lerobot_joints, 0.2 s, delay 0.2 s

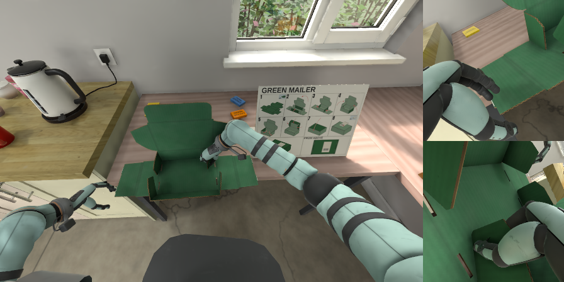R joints 51 17 -47 76 98 -82 -43, 449 45 845, 15 6 -99, -37 93 0, 0, tips 22 35 103, 17 43 106, 4 42 103. L joints -33 31 24 125 85 -62 15, 271 383 859, 15 -40 -91, -99 -10 -11, 44, tips 12 -11 105, 18 -67 106, 3 -67 106. Torso joints 283. Base. Head 4 46. Camera 107 7 1406, 63 5 -77, 7 -100 -1
{"right_j1.pos": 51.5, "right_j2.pos": 16.9, "right_j3.pos": -47.4, "right_j4.pos": 75.9, "right_j5.pos": 98.0, "right_j6.pos": -82.3, "right_j7.pos": -42.6, "right_grip.pos": 0, "right_thumb_x.pos": 22.4, "right_thumb_y.pos": 34.8, "right_thumb_z.pos": 103.1, "right_index_x.pos": 16.6, "right_index_y.pos": 42.9, "right_index_z.pos": 105.6, "right_middle_x.pos": 3.7, "right_middle_y.pos": 41.8, "right_middle_z.pos": 103.0, "left_j1.pos": -33.0, "left_j2.pos": 31.4, "left_j3.pos": 23.9, "left_j4.pos": 125.4, "left_j5.pos": 84.6, "left_j6.pos": -62.0, "left_j7.pos": 14.7, "left_grip.pos": 54, "left_thumb_x.pos": 12.5, "left_thumb_y.pos": -11.2, "left_thumb_z.pos": 104.9, "left_index_x.pos": 18.0, "left_index_y.pos": -67.3, "left_index_z.pos": 105.5, "left_middle_x.pos": 3.2, "left_middle_y.pos": -67.3, "left_middle_z.pos": 105.8, "t1.pos": 282.8, "forward.pos": 0.0, "left.pos": 0.0, "turn_left.pos": 0.0, "pan.pos": 4.2, "tilt.pos": 46.2}

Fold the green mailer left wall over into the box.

{"right_j1.pos": 50.6, "right_j2.pos": 15.9, "right_j3.pos": -47.2, "right_j4.pos": 72.7, "right_j5.pos": 97.1, "right_j6.pos": -81.1, "right_j7.pos": -46.2, "right_grip.pos": 0, "right_thumb_x.pos": 14.2, "right_thumb_y.pos": 46.0, "right_thumb_z.pos": 99.4, "right_index_x.pos": 16.6, "right_index_y.pos": 34.5, "right_index_z.pos": 101.1, "right_middle_x.pos": 3.7, "right_middle_y.pos": 42.4, "right_middle_z.pos": 103.3, "left_j1.pos": -33.3, "left_j2.pos": 26.6, "left_j3.pos": 23.6, "left_j4.pos": 113.9, "left_j5.pos": 91.6, "left_j6.pos": -58.1, "left_j7.pos": 4.6, "left_grip.pos": 100, "left_thumb_x.pos": 12.5, "left_thumb_y.pos": 10.0, "left_thumb_z.pos": 103.4, "left_index_x.pos": 18.1, "left_index_y.pos": -85.6, "left_index_z.pos": 105.3, "left_middle_x.pos": 3.2, "left_middle_y.pos": -89.1, "left_middle_z.pos": 105.4, "t1.pos": 282.8, "forward.pos": 0.0, "left.pos": 0.0, "turn_left.pos": 0.0, "pan.pos": 4.2, "tilt.pos": 46.2}
